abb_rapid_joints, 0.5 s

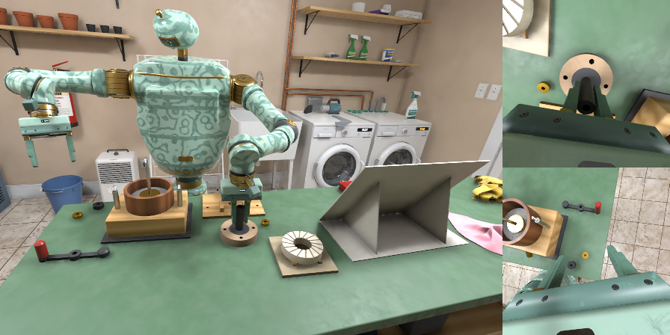R joints 108 89 -98 130 -118 73 -3, 434 -339 196, 45 22 -87, 44 -90 0, 76. L joints 73 27 -68 77 104 -116 -97, 562 179 59, 0 0 -100, 1 -100 0, 24. Torso joints 312. Base. Camera 1195 81 493, -90 18 -39, 17 98 6
T_ROB_R: MoveAbsJ [107.7,89.1,-98.4,130.4,-117.9,73.1,-3.1], vmax, fine, tool0;
T_ROB_R: g_MoveTo 75.7;
T_ROB_L: MoveAbsJ [72.9,27.5,-67.6,77.2,104.4,-115.6,-96.8], vmax, fine, tool0;
T_ROB_L: g_MoveTo 23.8;
Set_torso [312.0];
Set_base [0.0,0.0,0.0];

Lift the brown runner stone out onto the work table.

T_ROB_R: MoveAbsJ [107.8,89.1,-98.4,130.5,-117.9,73.1,-3.1], vmax, fine, tool0;
T_ROB_L: MoveAbsJ [72.6,27.3,-67.7,77.1,104.0,-115.2,-96.9], vmax, fine, tool0;
T_ROB_L: g_MoveTo 44.8;
Set_base [0.1,0.0,0.0];
